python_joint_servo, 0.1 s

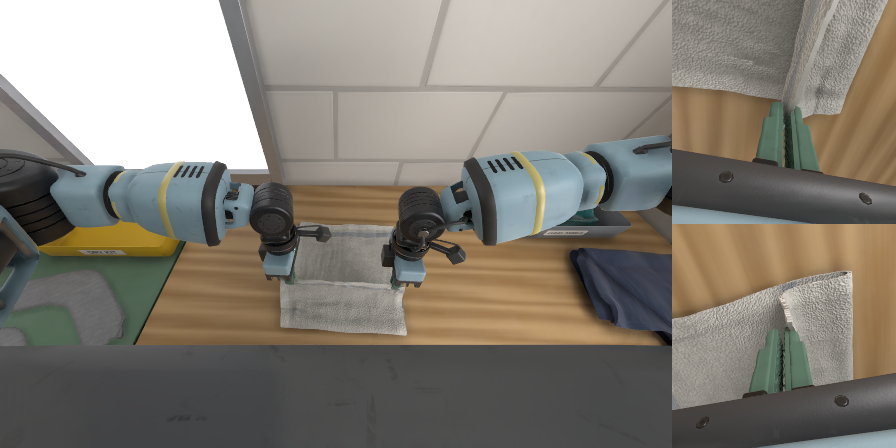R joints 118 33 -121 118 -87 64 -6, 365 -138 883, -14 1 -99, -99 6 14, 4. L joints 107 30 -107 112 88 -76 -12, 379 107 881, -14 0 -99, -99 6 14, 4. Torso joints 461. Base. Head 0 52. Camera 154 0 1371, 62 0 -79, 0 -100 0
right.servo_j([2.063, 0.567, -2.105, 2.052, -1.517, 1.123, -0.103])
right.gripper.move(0.004)
left.servo_j([1.861, 0.532, -1.860, 1.960, 1.544, -1.319, -0.205])
left.gripper.move(0.004)
torso.move(0.461)
base.move(0.000, 0.000, 0.000)
head.move(-0.001, 0.908)

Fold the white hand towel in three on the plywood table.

right.servo_j([2.057, 0.566, -2.102, 2.035, -1.499, 1.128, -0.124])
right.gripper.move(0.007)
left.servo_j([1.856, 0.527, -1.858, 1.941, 1.559, -1.323, -0.222])
left.gripper.move(0.006)
head.move(0.001, 0.905)
